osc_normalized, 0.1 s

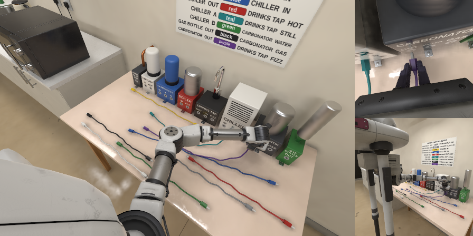R 893 -128 62, 43 0 -90, 2 -100 1, 18. Base. Camera 267 -66 829, 54 35 -76, 57 -82 3

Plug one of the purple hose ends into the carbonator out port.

[0.014, -0.002, -0.001, 0.000, 0.000, 0.000, 0.99, 0.000, 0.000, 0.000]
